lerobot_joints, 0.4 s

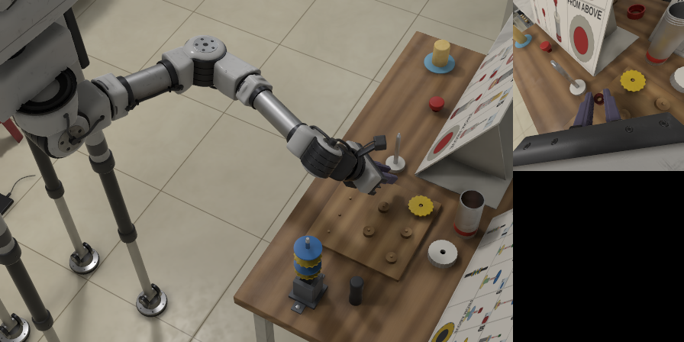R joints -81 80 92 98 146 82 -83, 759 416 70, 34 64 -69, 89 -46 0, 19. Torso joints 614. Camera 1260 -591 1528, -40 46 -79, 80 60 -5
{"j1.pos": -81.0, "j2.pos": 80.3, "j3.pos": 91.9, "j4.pos": 97.9, "j5.pos": 146.1, "j6.pos": 82.0, "j7.pos": -83.5, "grip.pos": 17, "t1.pos": 614.5}

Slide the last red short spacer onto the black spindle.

{"j1.pos": -84.0, "j2.pos": 85.4, "j3.pos": 87.6, "j4.pos": 111.4, "j5.pos": 139.3, "j6.pos": 84.2, "j7.pos": -79.1, "grip.pos": 10, "t1.pos": 615.1}
